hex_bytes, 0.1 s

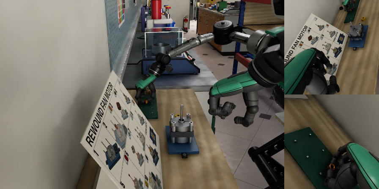R 2 490 1061, 3 100 -7, -93 1 -36, 3, tips 18 33 106, 18 59 108, 7 43 65, -10 41 58, -21 40 52. L 181 272 474, -1 100 1, 69 2 -72, 8, tips 18 -30 106, 18 -64 108, 6 -43 74, -10 -40 66, -21 -39 59. Base. Camera 1363, -1 39 92, 100 3 0

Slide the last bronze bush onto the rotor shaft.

8077FC7C0800800800FFC80080080080080080080080080080080D7F3800800800800800800800800800E8C800800800800800800800800800800800800800800800800800800
